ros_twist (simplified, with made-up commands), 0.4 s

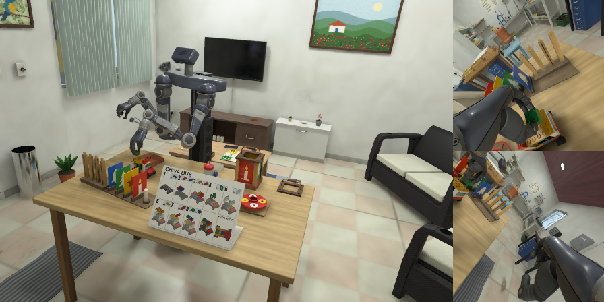R 350 -375 241, 46 -14 -88, 87 28 41, 20, tips 16 22 107, 17 72 108, 6 43 74, -10 40 66, -21 39 59. L 538 44 157, 2 0 -100, -95 -31 -2, 26, tips 15 -26 124, 24 -66 125, 7 -67 125, -10 -43 56, -22 -41 51. Base. Camera 1657 1549 906, -75 -55 -37, -61 79 6

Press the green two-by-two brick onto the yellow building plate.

right_twist: {linear: {x: -0.001, y: 0.001, z: 0.001}, angular: {x: 0.00, y: 0.00, z: 0.00}}
right_gripper: {position: 0.020}
right_thumb: {thumb_x: 0.000, thumb_y: 0.000, thumb_z: 0.000}
right_index: {index_x: 0.000, index_y: 0.000, index_z: 0.000}
right_middle: {middle_x: 0.000, middle_y: 0.000, middle_z: 0.000}
right_ring: {ring_x: 0.000, ring_y: 0.000, ring_z: 0.000}
right_little: {little_x: 0.000, little_y: 0.000, little_z: 0.000}
left_twist: {linear: {x: -0.001, y: -0.007, z: -0.035}, angular: {x: 0.01, y: 0.04, z: -0.02}}
left_gripper: {position: 0.011}
left_thumb: {thumb_x: 0.000, thumb_y: 0.000, thumb_z: 0.000}
left_index: {index_x: 0.000, index_y: 0.000, index_z: 0.000}
left_middle: {middle_x: 0.000, middle_y: 0.000, middle_z: 0.000}
left_ring: {ring_x: 0.000, ring_y: 0.000, ring_z: 0.000}
left_little: {little_x: 0.000, little_y: 0.000, little_z: 0.000}
cmd_vel: {linear: {x: 0.000, y: 0.000}, angular: {z: 0.000}}
